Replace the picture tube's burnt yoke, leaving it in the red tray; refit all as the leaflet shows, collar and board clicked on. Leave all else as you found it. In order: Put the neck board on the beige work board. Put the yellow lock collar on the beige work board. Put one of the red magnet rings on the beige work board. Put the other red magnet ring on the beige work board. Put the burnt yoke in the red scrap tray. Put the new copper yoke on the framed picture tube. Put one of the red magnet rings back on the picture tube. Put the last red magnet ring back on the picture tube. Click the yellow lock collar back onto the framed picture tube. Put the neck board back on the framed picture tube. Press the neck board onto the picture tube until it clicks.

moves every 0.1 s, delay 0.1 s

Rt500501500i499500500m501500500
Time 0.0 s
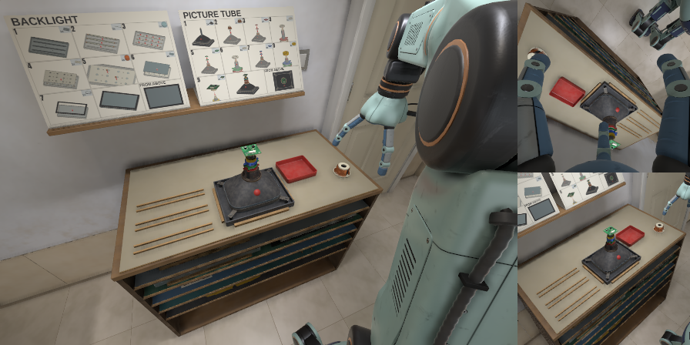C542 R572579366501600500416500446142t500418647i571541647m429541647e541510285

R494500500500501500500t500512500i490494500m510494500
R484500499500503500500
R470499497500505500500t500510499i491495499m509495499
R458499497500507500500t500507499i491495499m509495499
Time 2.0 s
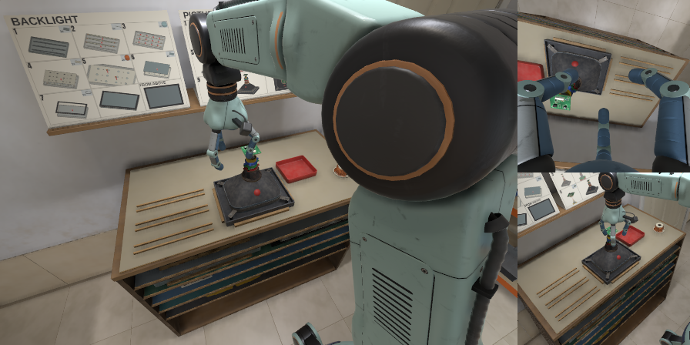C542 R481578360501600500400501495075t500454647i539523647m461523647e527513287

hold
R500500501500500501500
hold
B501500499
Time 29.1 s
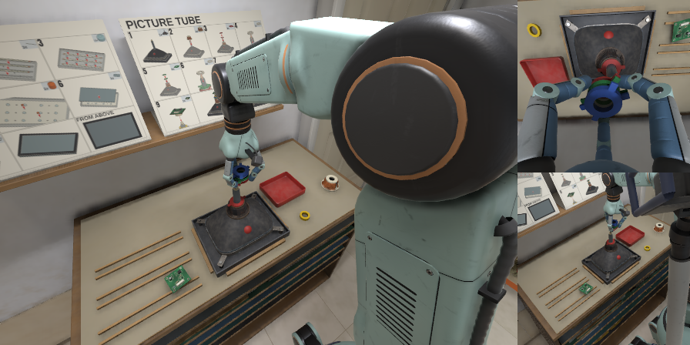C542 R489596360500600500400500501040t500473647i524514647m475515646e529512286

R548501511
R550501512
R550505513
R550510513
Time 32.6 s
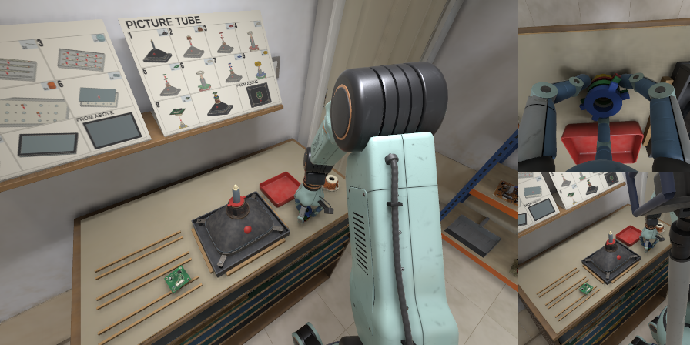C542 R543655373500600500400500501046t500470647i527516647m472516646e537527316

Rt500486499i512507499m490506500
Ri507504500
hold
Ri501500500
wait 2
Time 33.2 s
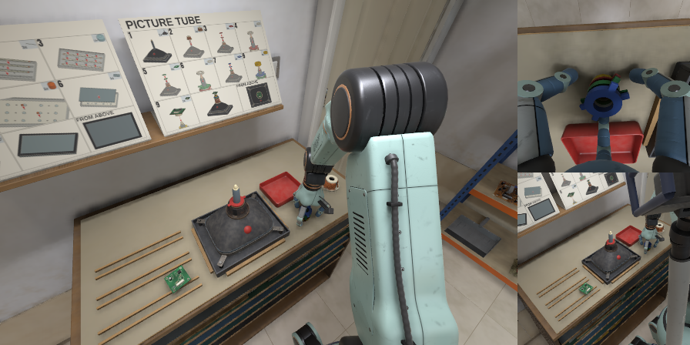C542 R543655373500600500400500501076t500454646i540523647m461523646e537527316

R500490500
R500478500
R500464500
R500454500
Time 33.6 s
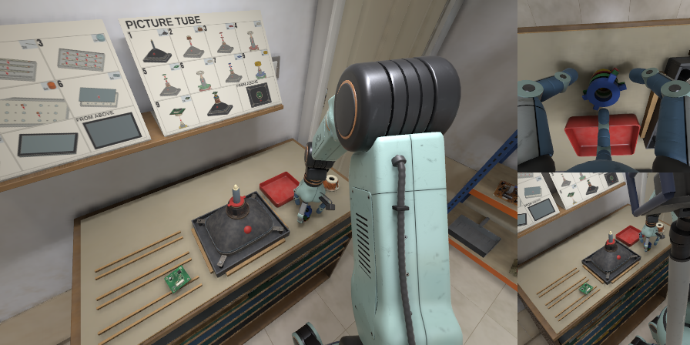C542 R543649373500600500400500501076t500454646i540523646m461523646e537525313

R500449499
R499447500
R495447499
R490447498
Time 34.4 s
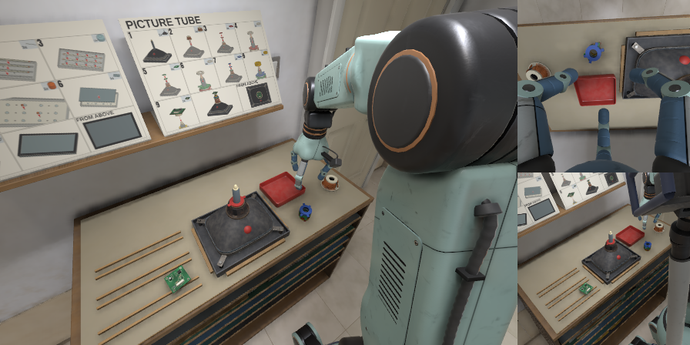C542 R534604371500600500400500501076t500454646i540523646m461523646e536512290

R454476490500495501500
R451484488500495500500
R449491487499496500500
R448496488500496501500
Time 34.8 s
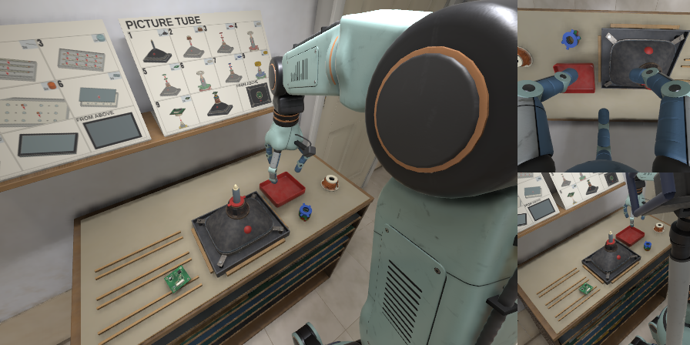C542 R513595366501600500400501494076t500454646i540523646m461523646e533511284

R448499488500496501500
R449501487499496501500
R457505490499496501500
R468510493500497501500
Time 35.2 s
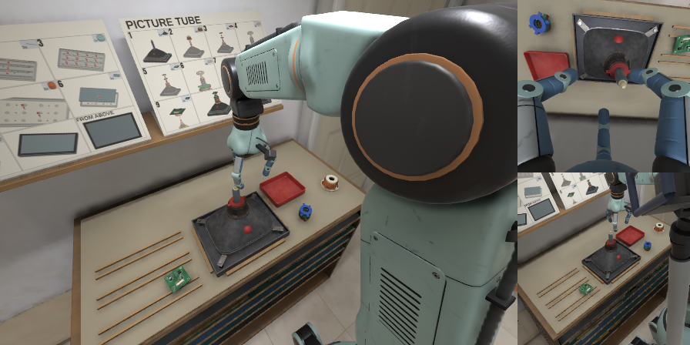C542 R491594360501600500401501488076t500454646i540523646m461523646e529512285

R481522496
R492534498
R498541499
R500541500
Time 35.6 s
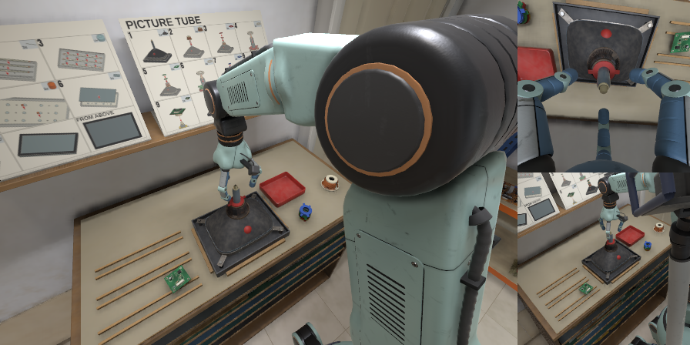C542 R483606359500600500401500486076t500454646i540523646m461523646e526513288

R500533500
R500524500
R500513500
hold
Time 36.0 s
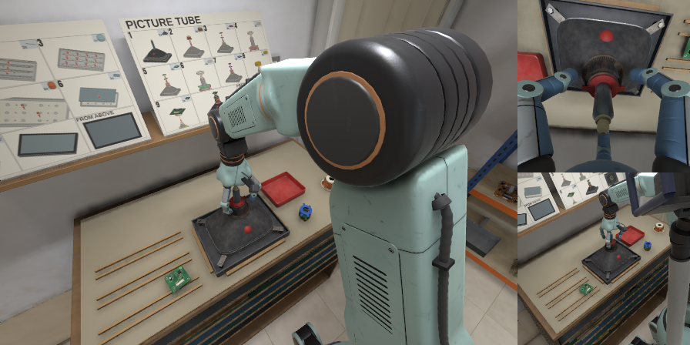C542 R483619359500600500401500486076t500454646i540523646m461523646e523516293

hold
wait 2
Rt500505500i496497500m504498500
hold
Rt500505500i496498500m504497500
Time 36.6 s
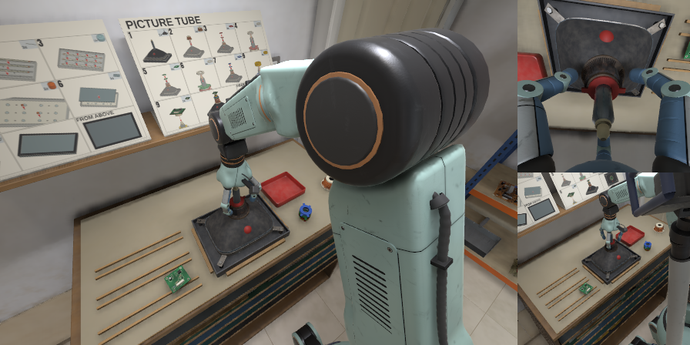C542 R483619359500600500401500486075t500455646i539523646m461522647e523516293

Rt500505500i496498500m504497500
Rt500505500i496498500m504497500
Rt500505500i496498500m504498500
Rt500504500i496498500m504498500
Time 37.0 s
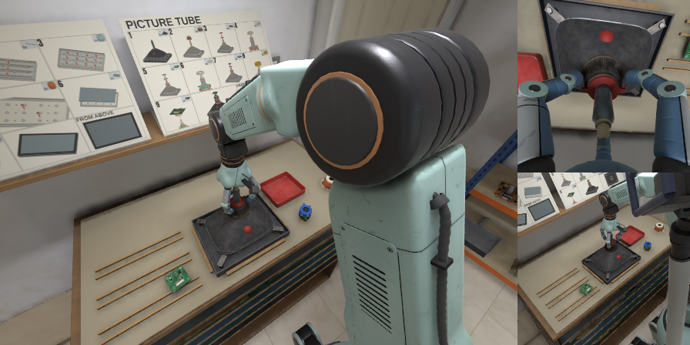C542 R483619359500600500401500486062t500461646i534520647m466519647e523516293

Rt500504500i496498500m504498500
Rt500504500i496498500m504498500
Rt500504500i496498500m504498500
Rt500504500i496498500m504498500
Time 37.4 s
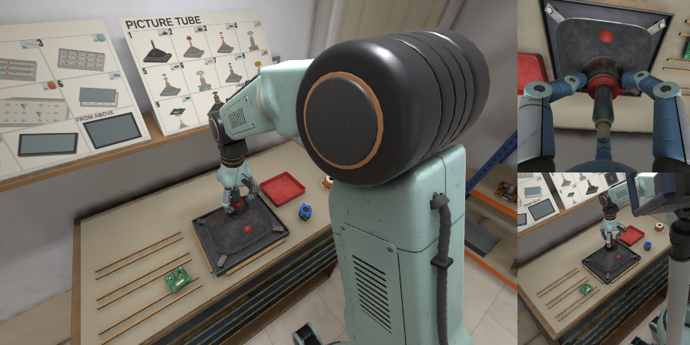C542 R483619359500600500401500486053t500466646i531518647m470517647e523516293

Rt500504500i496497500m504498500
Rt500504500i496497500m504498500
Rt500504500i496497500m504497500
Rt500499500i499499500m500500499
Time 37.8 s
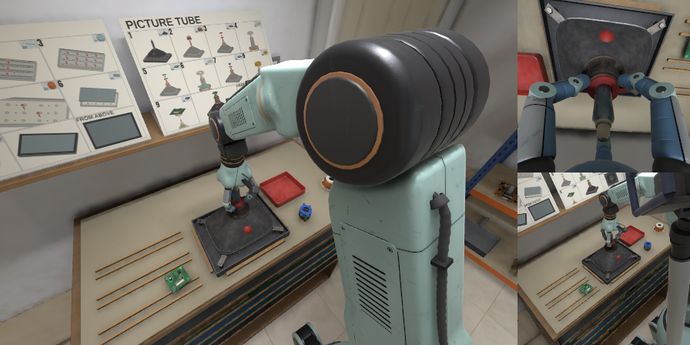C542 R483619359500600500401500486043t500471646i526515647m475515647e523516293

Rt500502499i496498498m504497498
Rt500503499
Ri497498499
Rm504498499
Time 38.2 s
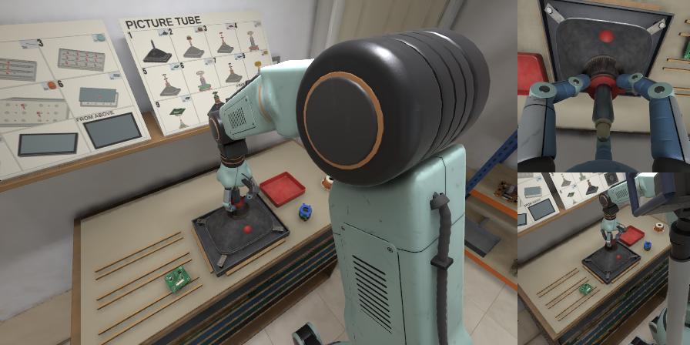C542 R483619359500600500401500486041t500471646i524514646m475514646e523516293

hold
hold
R500490500
R500479500
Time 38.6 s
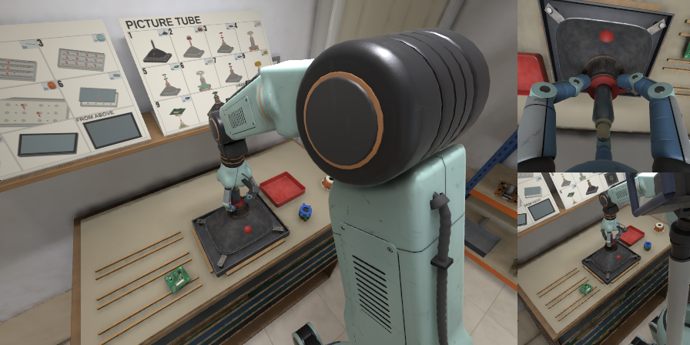C542 R483619359500600500401500486041t500471646i525514646m475514646e523516293

R500469500
R500462500
R502460500
R505464501
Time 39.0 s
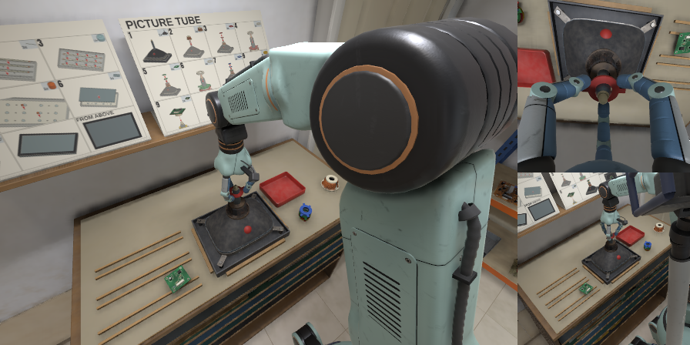C542 R483606359500600500401500486041t500471646i525514646m476514646e525514289

R514476504
R525487507
R538495510
R547499511
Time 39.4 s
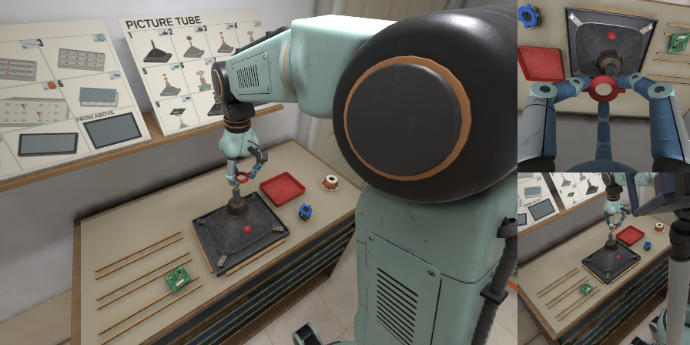C542 R490595361500600500401500486041t500471646i525514646m476514646e529512286

R550501512
R552502513
R550507513
R549512512
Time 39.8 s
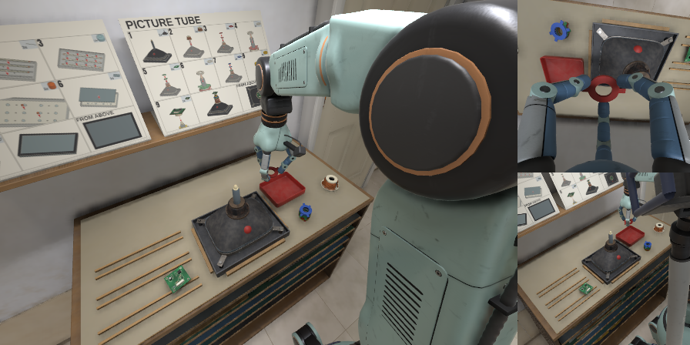C542 R511595366499600500401499486041t500471646i525514646m476514646e533511284

R547520512
R543527511
R537535509
R529542507
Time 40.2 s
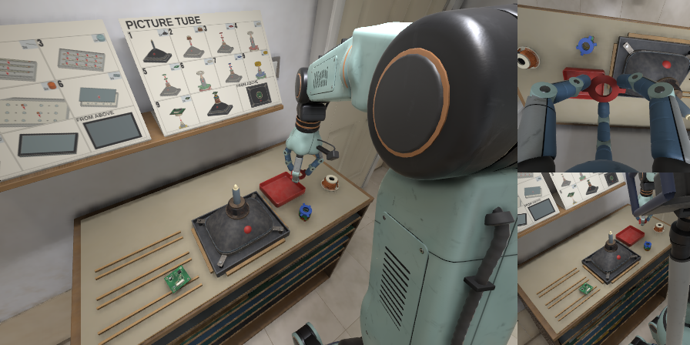C542 R532603371499600500401499486041t500471646i525514646m476514646e535512289

R521547505
R514550504
R507549502
R503546500
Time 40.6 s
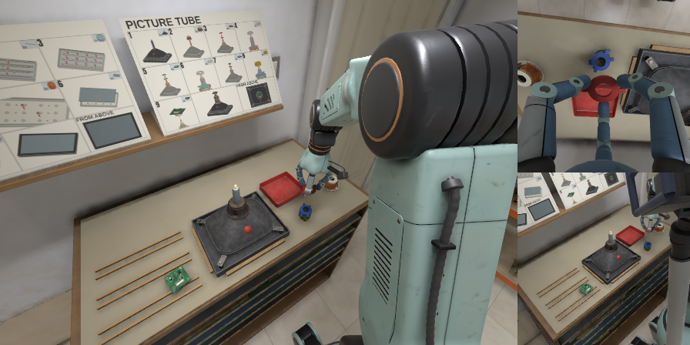C542 R542623373499600499401499486041t500471646i525514646m476514646e537516299

R500536500
R500523500
R500512500
hold
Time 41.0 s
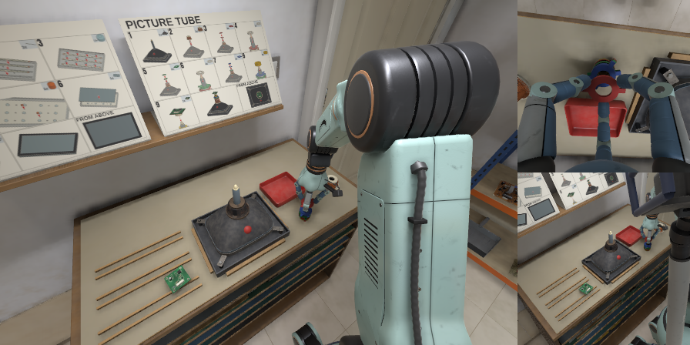C542 R543639373500600500401500486041t500471646i525514646m476514646e537521307

hold
hold
R500508500
R499515500
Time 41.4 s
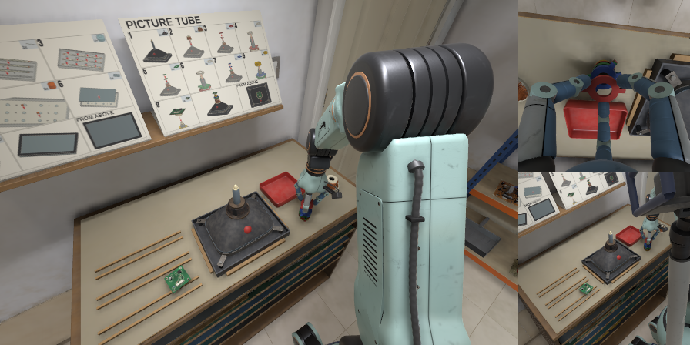C542 R543640373500600500401500486041t500471646i525514646m476514646e537521308

R499517500
R500515500
R500508500
R500503500
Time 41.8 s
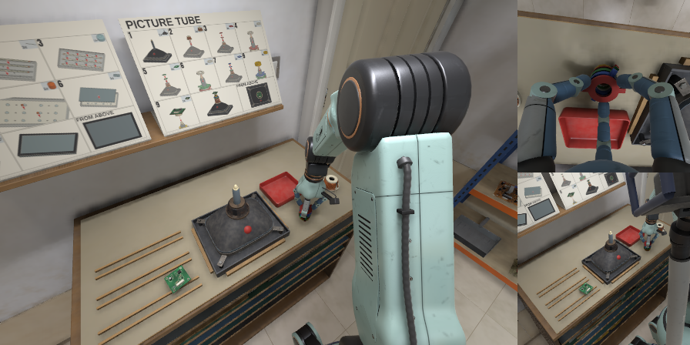C542 R542647373500600500401500485041t500471646i525514646m476514646e537523311

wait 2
Rm502499500
Rt500501500i499499500m501500500
Rt500499500i501501500m499500500
Rt500496500i503502500m497501500
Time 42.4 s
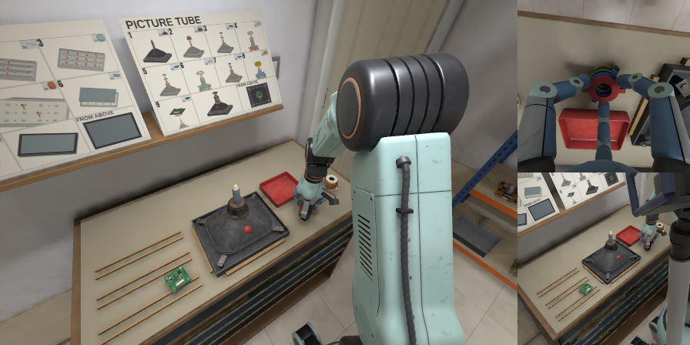C542 R542647373500600500401500485041t500471647i525514647m475514647e537524312

Rt500494500i505503500m496502500
Rt500494500i505503500m495503500
hold
hold
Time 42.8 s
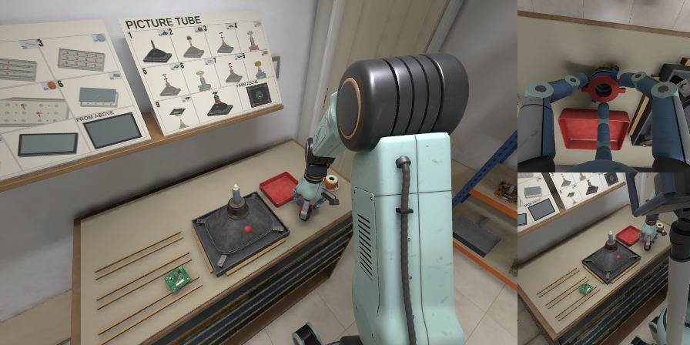C542 R542647373500600500401500486051t500466647i529517647m471516647e537524312

hold
hold
R500489500t500494500i505503500m495503500
R500477500t500489500i510506500m490506500
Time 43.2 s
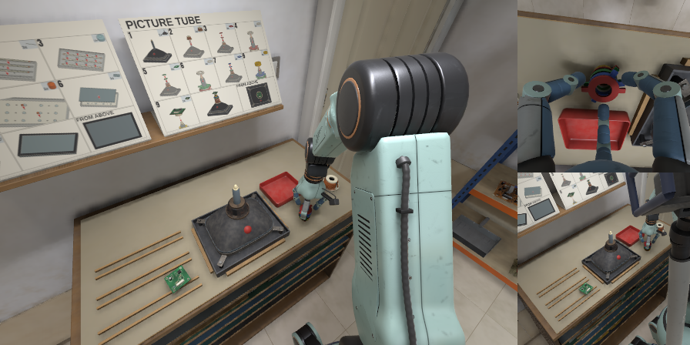C542 R542647373500600500401500486056t500464647i531518647m469518647e537524312

R500463500
R500453500
R498447499
R496446499
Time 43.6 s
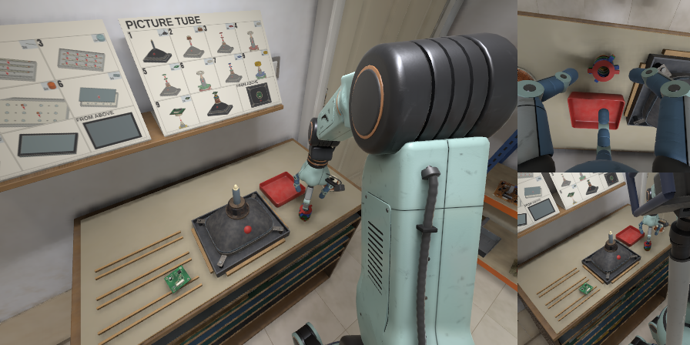C542 R542629373500600500401500486077t500453647i540523647m460523647e537518303

R490446498
R483449496500500500500
R474454493501501501500
R467459491502502502500
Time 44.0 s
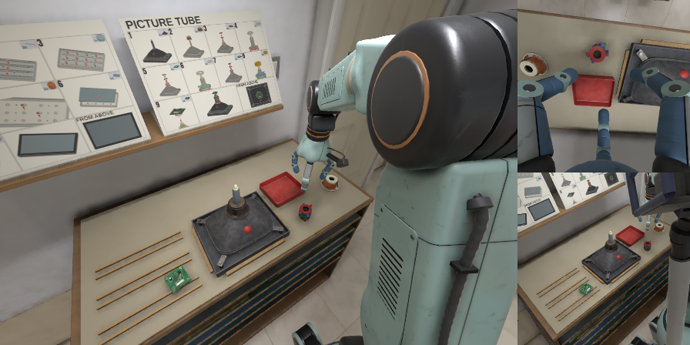C542 R537606372500600501401500486078t500453647i541523647m459523647e536513291

R459468489504502503500
R453476488505503504500
R450485487505503505500
R448492487505503505500
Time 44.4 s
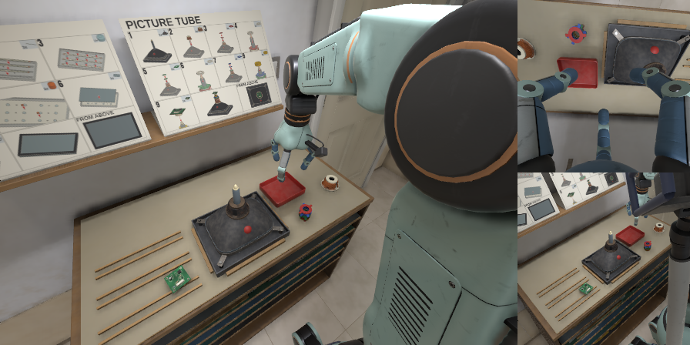C542 R518593367496600508401497490078t500453647i541523647m459523647e535509280

R447497486505503505500
R447499486505503504500
R452502487504503504500
R457505489504502504500
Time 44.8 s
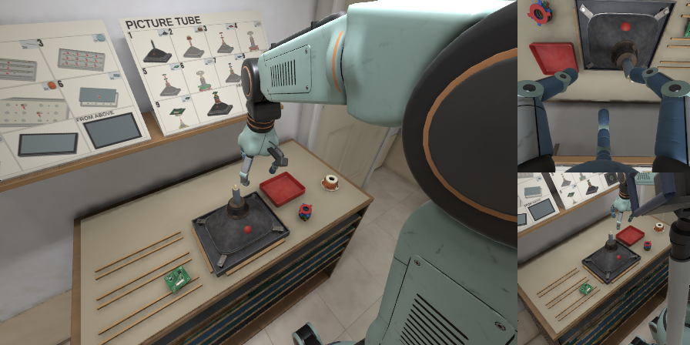C542 R495591361491598516401492494078t500453647i541523647m459523647e535508275

R471515493503501503500
R485527496
R494537499
R499544500
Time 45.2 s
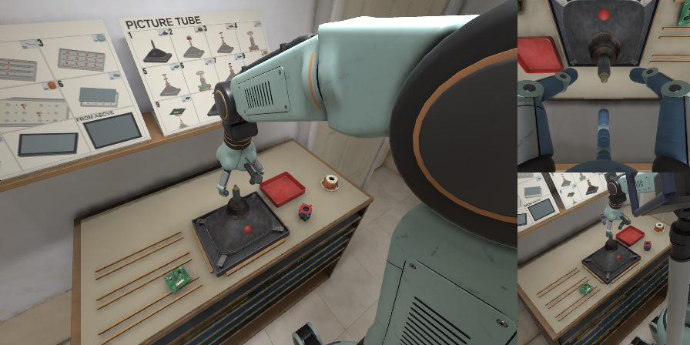C542 R483600359488597519401489495078t500453647i541523647m459523647e533509276

R501544500
R501543500
R500535500
R500524500
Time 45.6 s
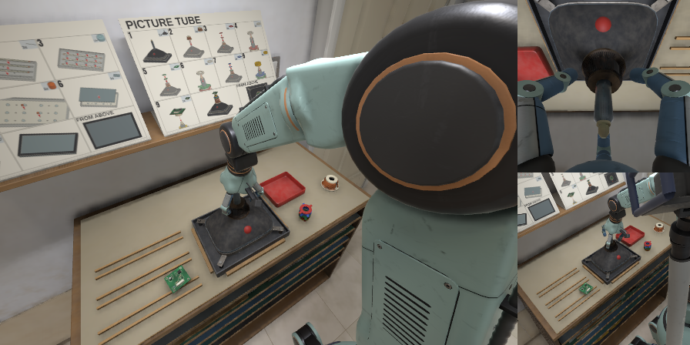C542 R483619359488597519401489495078t500453647i541523647m459523647e529511283

R500513500
R500504500
hold
hold
hold
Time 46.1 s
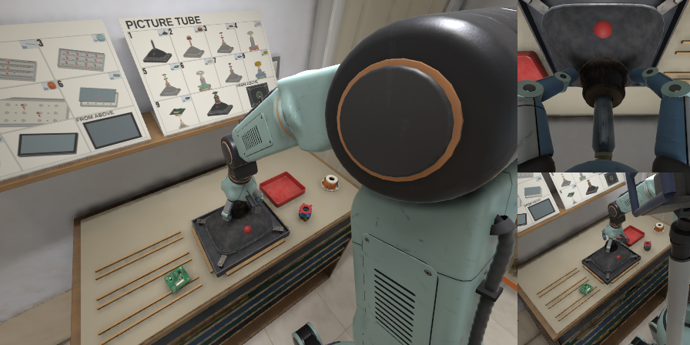C542 R483624359488597519401489495078t500453647i541523647m459523647e527512286

Rt500505500i496498500m504498500
hold
Rt500505500i496498500m504498500
Rt500505500i496497500m504497500
Rt500505500i496497500m504497500
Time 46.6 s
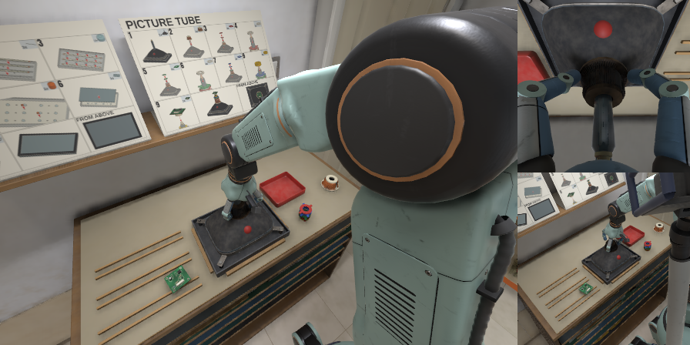C542 R483624359488597519401489495070t500458647i537522647m463522647e527512286

Rt500505500i496497500m504497500
Rt500505500i495498500m505498500
Rt500505500i495498500m505498500
Rt500505500i495498500m505498500
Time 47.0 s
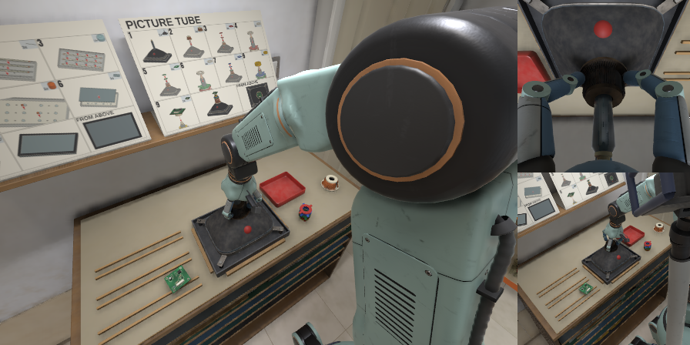C542 R483624359488597519401489495058t500464647i533519647m467519647e527512286

Rt500505500i495497500m504497500
Rt500500499i496497500m504497500
Rt500504499i495497499m505497499
Rt500511496i488493495m513493495
Rt500518494i481489491m520489491
Rt500518494i479488491m521488491
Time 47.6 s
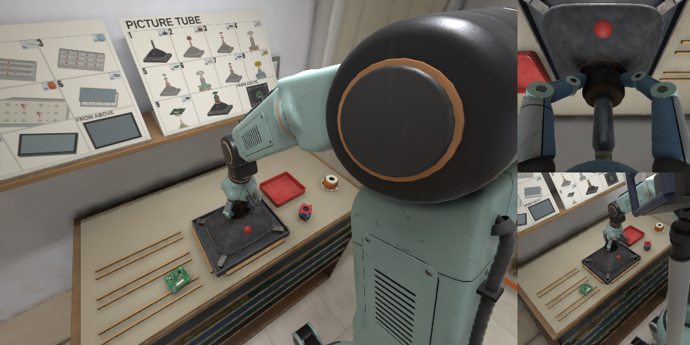C542 R483624359488597519401489495049t500468646i528516647m472516647e527512286

Ri480488491
hold
hold
R500490500
R500479500
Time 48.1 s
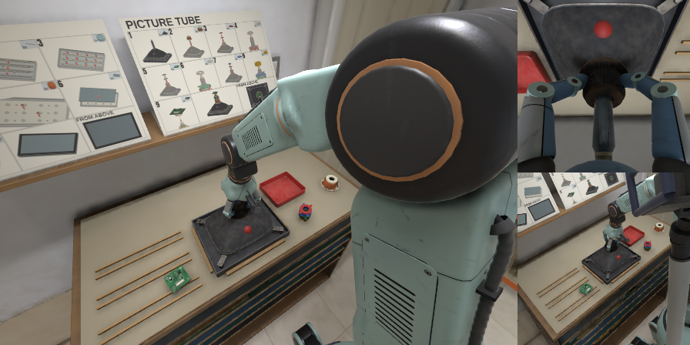C542 R483624359488597519401489495047t500469646i527516646m472516646e527512286

R500468499
R500460499
R500457500
R500457500
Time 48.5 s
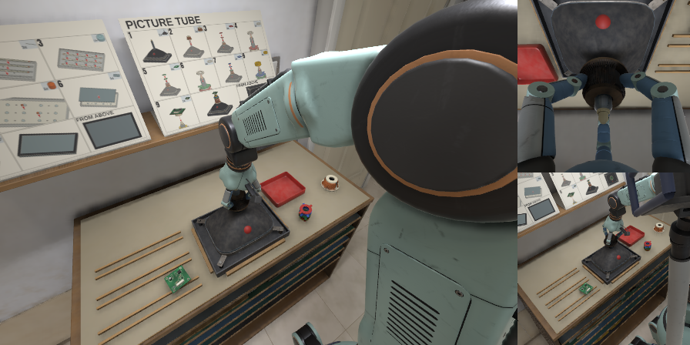C542 R483611359488597519401489495047t500469646i527516646m473516646e531510280

R501459500
R503463502
R510473509
R519485516
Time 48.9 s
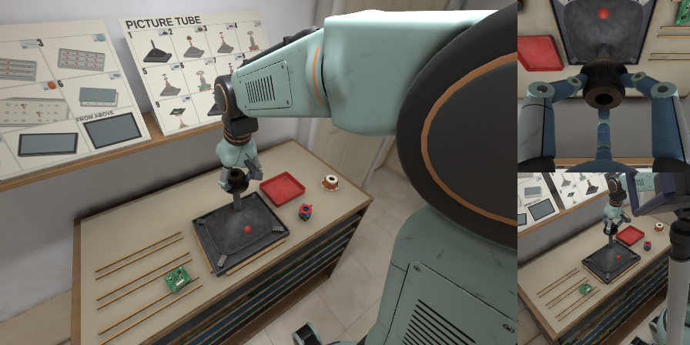C542 R484593359488597519401489495047t500469646i527516646m473516646e534508275

R529497523
R535507527
R537517528
R534524527
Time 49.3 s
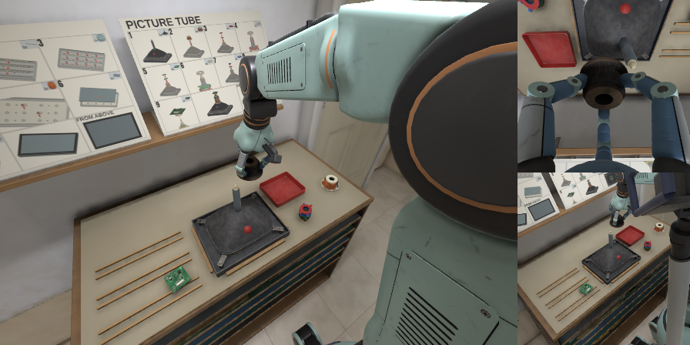C542 R496591368488597519401489495047t500469646i527516646m473516646e534509278

R533530526
R532533525
R531534524
R531534524
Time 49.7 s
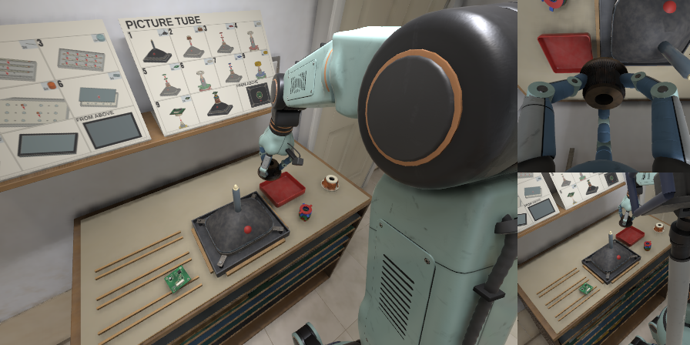C542 R511604380488597519401488495047t500469646i527516646m473516646e533512288

R530535524
R528536525
R521537526501501500500
R515539527
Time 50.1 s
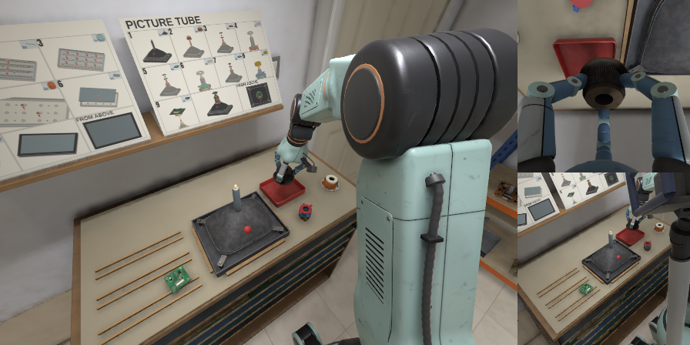C542 R524620390488597519401488495047t500469646i527516646m473516646e534518302

R506538526
R498535523
R495526517
R494518512
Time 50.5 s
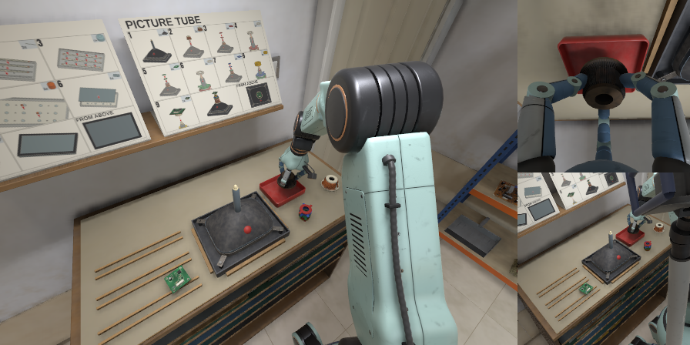C542 R528636402488597519401488496047t500469646i527516646m473516646e535528317

R496508506
hold
hold
hold
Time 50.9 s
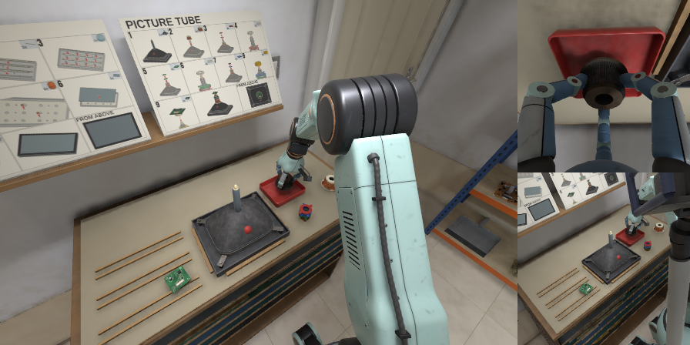C542 R526642405488597519401489496047t500469646i527516646m473516646e534532321

hold
hold
R505499490
R511499481
R515499474
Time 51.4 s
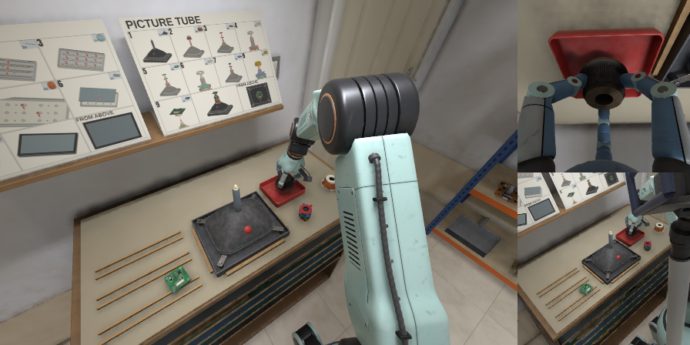C542 R526642405488597519401488496047t500469646i527516646m473516646e535531320

R515499472
R513502476
R511506482
R505512491
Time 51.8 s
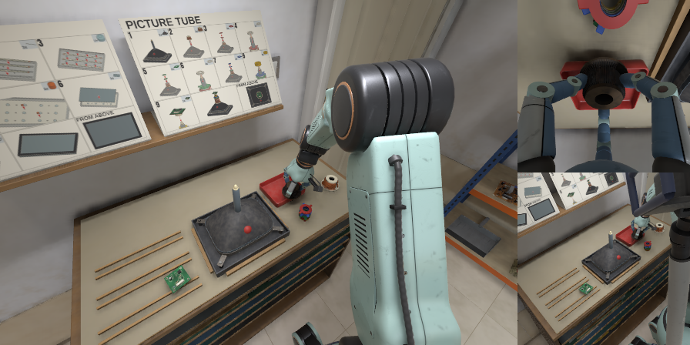C542 R533642393488597520401488496047t500469646i527516646m473516646e537525314

R500518499
R498520503
R497519504t500516494m518488492
R497517504
